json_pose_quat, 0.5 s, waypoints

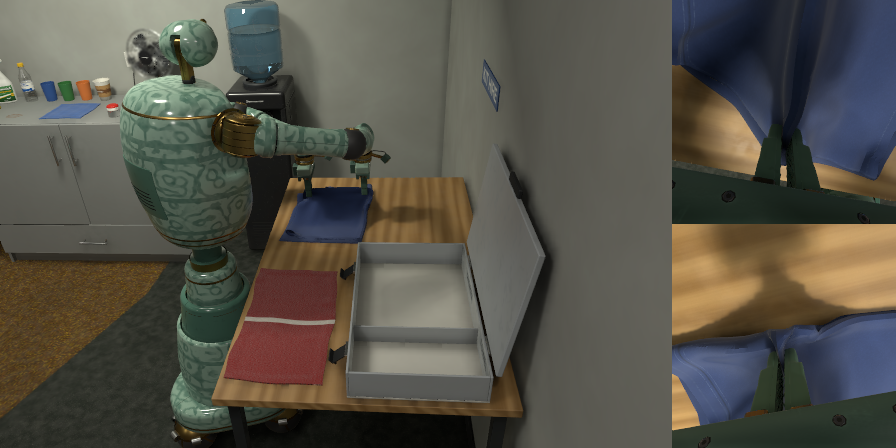R 548 -202 97, 3 -2 -100, -74 -67 -1, 4. L 408 -58 94, 4 -3 -100, -75 -67 -1, 7. Base. Camera -675 -1416 997, 57 64 -52, 73 -68 -5
{"right": {"position": [0.548, -0.202, 0.097], "rotation": [0.004, 0.913, -0.408, 0.018], "gripper": 0.004}, "left": {"position": [0.408, -0.058, 0.094], "rotation": [0.006, 0.913, -0.408, 0.024], "gripper": 0.007}, "base": [0.000, 0.000, 0.000]}

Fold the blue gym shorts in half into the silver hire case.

{"right": {"position": [0.548, -0.201, 0.107], "rotation": [0.006, 0.913, -0.408, 0.015], "gripper": 0.006}, "left": {"position": [0.408, -0.058, 0.105], "rotation": [0.004, 0.913, -0.408, 0.021], "gripper": 0.004}}
